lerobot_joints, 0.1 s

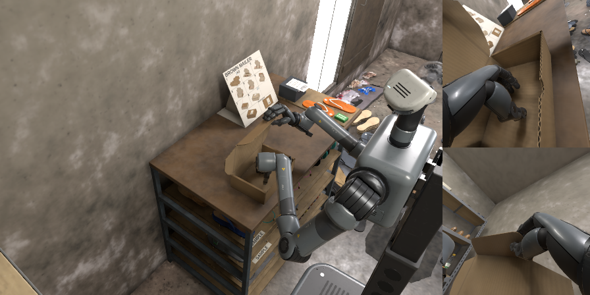R joints 3 12 8 107 127 -56 -74, 543 -100 255, 42 91 -8, 17 0 98, 0, tips 20 42 122, 24 58 126, 6 52 124, -13 47 121. L joints 19 21 -43 109 32 -69 -3, 491 -19 19, 0 0 -100, -55 84 0, 47, tips 16 -14 123, 26 -78 124, 6 -77 124, -15 -78 121. Torso joints 717. Base. Camera -35 1011 1249, 44 -59 -68, -80 -59 0
{"right_j1.pos": 2.8, "right_j2.pos": 11.7, "right_j3.pos": 7.5, "right_j4.pos": 107.3, "right_j5.pos": 127.2, "right_j6.pos": -55.5, "right_j7.pos": -74.2, "right_grip.pos": 0, "right_thumb_x.pos": 19.5, "right_thumb_y.pos": 42.2, "right_thumb_z.pos": 121.5, "right_index_x.pos": 24.4, "right_index_y.pos": 57.5, "right_index_z.pos": 126.0, "right_middle_x.pos": 5.6, "right_middle_y.pos": 51.6, "right_middle_z.pos": 124.1, "right_ring_x.pos": -12.6, "right_ring_y.pos": 47.5, "right_ring_z.pos": 121.1, "left_j1.pos": 19.1, "left_j2.pos": 21.4, "left_j3.pos": -42.7, "left_j4.pos": 108.6, "left_j5.pos": 31.6, "left_j6.pos": -68.5, "left_j7.pos": -2.9, "left_grip.pos": 48, "left_thumb_x.pos": 15.8, "left_thumb_y.pos": -14.3, "left_thumb_z.pos": 123.1, "left_index_x.pos": 26.4, "left_index_y.pos": -77.8, "left_index_z.pos": 124.3, "left_middle_x.pos": 5.6, "left_middle_y.pos": -76.8, "left_middle_z.pos": 124.0, "left_ring_x.pos": -15.3, "left_ring_y.pos": -77.7, "left_ring_z.pos": 121.1, "t1.pos": 716.8, "forward.pos": 0.0, "left.pos": 0.0, "turn_left.pos": 0.0}

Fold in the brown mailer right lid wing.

{"right_j1.pos": 10.1, "right_j2.pos": 10.7, "right_j3.pos": 9.7, "right_j4.pos": 90.6, "right_j5.pos": 138.1, "right_j6.pos": -73.9, "right_j7.pos": -99.7, "right_grip.pos": 0, "right_thumb_x.pos": 18.4, "right_thumb_y.pos": 61.3, "right_thumb_z.pos": 112.7, "right_index_x.pos": 22.3, "right_index_y.pos": 32.8, "right_index_z.pos": 114.7, "right_middle_x.pos": 5.6, "right_middle_y.pos": 41.6, "right_middle_z.pos": 119.1, "right_ring_x.pos": -13.0, "right_ring_y.pos": 47.3, "right_ring_z.pos": 121.1, "left_j1.pos": 18.5, "left_j2.pos": 21.5, "left_j3.pos": -43.2, "left_j4.pos": 106.9, "left_j5.pos": 31.8, "left_j6.pos": -66.7, "left_j7.pos": -4.0, "left_grip.pos": 33, "left_thumb_x.pos": 17.2, "left_thumb_y.pos": -20.0, "left_thumb_z.pos": 123.2, "left_index_x.pos": 26.3, "left_index_y.pos": -75.8, "left_index_z.pos": 124.5, "left_middle_x.pos": 5.6, "left_middle_y.pos": -76.8, "left_middle_z.pos": 124.0, "left_ring_x.pos": -15.3, "left_ring_y.pos": -77.9, "left_ring_z.pos": 121.1, "t1.pos": 715.3, "forward.pos": 0.0, "left.pos": 0.0, "turn_left.pos": 0.0}
